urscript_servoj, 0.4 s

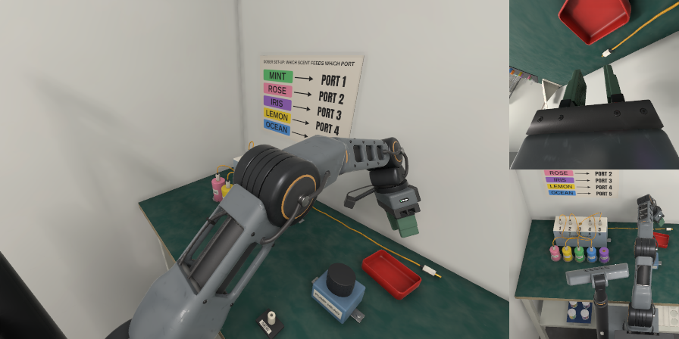R joints 1 41 64 -29 74 49, 634 -100 140, 4 -47 -88, 68 66 -32, 32. Torso joints 430. Base. Camera 94 -205 530, 55 69 -47, 78 -63 -2
servoj([0.0203, 0.7127, 1.1199, -0.5141, 1.2874, 0.8526])
rq_move(169)
set_torso([0.430])
set_base([0.000, 0.000, 0.0000])

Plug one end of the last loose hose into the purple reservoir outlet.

servoj([0.2085, 0.8798, 0.8666, -0.0997, 1.2706, 1.1330])
set_base([0.000, 0.000, -0.0001])
